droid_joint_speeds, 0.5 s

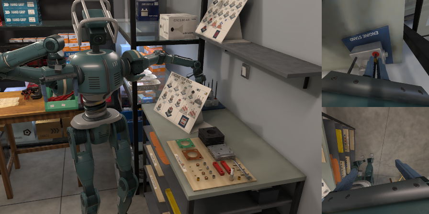R joints 137 62 -103 108 -60 110 -132, 360 -299 417, 0 0 -100, 0 -100 0, 110. L joints 94 124 -113 50 113 -58 142, 3 826 102, 25 22 -94, -66 75 0, 11. Torso joints 482. Base. Camera 1479 -597 842, -75 53 -40, 57 82 1

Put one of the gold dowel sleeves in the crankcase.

[0.00, 0.00, 0.00, 0.00, 0.00, 0.00, 0.00, 0.00, 0.12, -0.02, -0.13, -0.07, 0.00, 0.04, -0.04, 0.92, 0.000, 0.000, 0.000, 0.000]
